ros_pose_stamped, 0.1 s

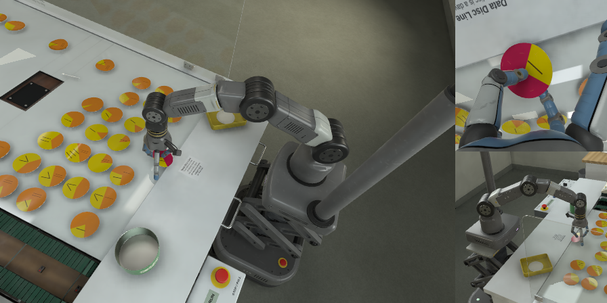R 502 180 30, 2 1 -100, 88 47 2, 18, tips 0 -15 123, 95 0 109, 0 16 123, -95 0 109. Camera 201 601 803, 10 -58 -81, -91 -39 17
pose: {position: {x: 0.5017, y: 0.1798, z: 0.0297}, orientation: {x: 0.517, y: 0.856, z: 0.009, w: 0.006}}
gripper: {position: 0.0182}
thumb: {thumb_x: 0.0000, thumb_y: -0.0151, thumb_z: 0.1232}
index: {index_x: 0.0946, index_y: 0.0000, index_z: 0.1095}
middle: {middle_x: 0.0000, middle_y: 0.0164, middle_z: 0.1229}
ring: {ring_x: -0.0953, ring_y: 0.0000, ring_z: 0.1094}

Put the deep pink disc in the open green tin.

pose: {position: {x: 0.5013, y: 0.1798, z: 0.0348}, orientation: {x: 0.517, y: 0.856, z: 0.009, w: 0.006}}
gripper: {position: 0.0097}
thumb: {thumb_x: 0.0000, thumb_y: -0.0097, thumb_z: 0.1231}
index: {index_x: 0.0962, index_y: 0.0000, index_z: 0.1080}
middle: {middle_x: 0.0000, middle_y: 0.0117, middle_z: 0.1234}
ring: {ring_x: -0.0966, ring_y: 0.0000, ring_z: 0.1082}
